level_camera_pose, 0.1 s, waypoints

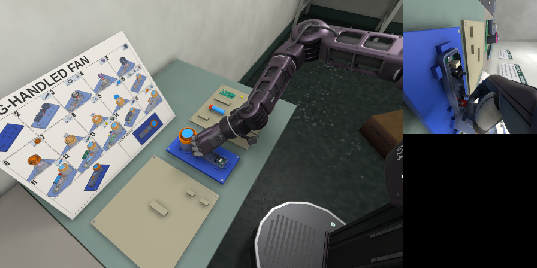R -29 534 365, -59 68 44, -60 0 -80, 0, tips 14 35 90, 16 43 90, 5 38 53, -9 36 47, -18 35 43. Base. Camera 561, -2 79 61, 100 2 0
R493633341441568544440500420000t500500500i500500500m500500500r500500500l500500500 B500500500

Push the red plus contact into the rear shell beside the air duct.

R493630341441568544440500420000t500496501i499505501m500499508r500498507l501498506
